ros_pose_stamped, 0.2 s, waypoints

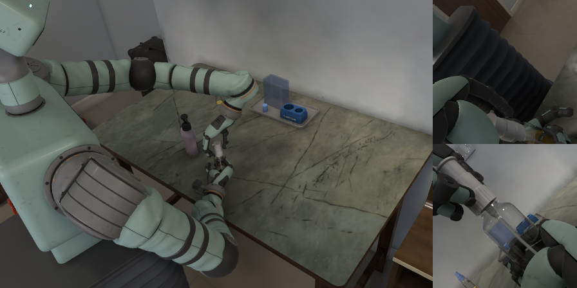R 435 88 90, 27 96 11, 96 -28 4, 0, tips -6 14 97, 17 29 65, 5 24 60. L 420 42 161, 1 0 -100, 100 -9 0, 32, tips 13 -17 104, 17 -61 105, 3 -61 105. Base. Camera -11 -693 887, 39 66 -64, 79 -60 -14
right_pose: {position: {x: 0.4349, y: 0.0883, z: 0.0899}, orientation: {x: -0.526, y: -0.412, z: -0.602, w: 0.437}}
right_gripper: {position: 0.0000}
right_thumb: {thumb_x: -0.0063, thumb_y: 0.0139, thumb_z: 0.0974}
right_index: {index_x: 0.0170, index_y: 0.0288, index_z: 0.0651}
right_middle: {middle_x: 0.0046, middle_y: 0.0240, middle_z: 0.0599}
left_pose: {position: {x: 0.4202, y: 0.0421, z: 0.1611}, orientation: {x: 0.739, y: 0.673, z: 0.003, w: 0.001}}
left_gripper: {position: 0.0319}
left_thumb: {thumb_x: 0.0126, thumb_y: -0.0168, thumb_z: 0.1042}
left_index: {index_x: 0.0175, index_y: -0.0613, index_z: 0.1050}
left_middle: {middle_x: 0.0029, middle_y: -0.0613, middle_z: 0.1049}
base: {forward: 0.0000, left: 0.0000, turn_left: 0.000}

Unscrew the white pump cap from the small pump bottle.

right_pose: {position: {x: 0.4348, y: 0.0883, z: 0.0903}, orientation: {x: -0.528, y: -0.410, z: -0.604, w: 0.433}}
right_gripper: {position: 0.0020}
right_thumb: {thumb_x: -0.0059, thumb_y: 0.0143, thumb_z: 0.0976}
right_index: {index_x: 0.0164, index_y: 0.0298, index_z: 0.0590}
right_middle: {middle_x: 0.0045, middle_y: 0.0267, middle_z: 0.0541}
left_pose: {position: {x: 0.4202, y: 0.0416, z: 0.1603}, orientation: {x: 0.739, y: 0.674, z: 0.003, w: 0.001}}
left_gripper: {position: 0.0238}
left_thumb: {thumb_x: 0.0126, thumb_y: -0.0218, thumb_z: 0.1042}
left_index: {index_x: 0.0175, index_y: -0.0573, index_z: 0.1050}
left_middle: {middle_x: 0.0039, middle_y: -0.0573, middle_z: 0.1049}
base: {forward: -0.0005, left: 0.0008, turn_left: 0.000}
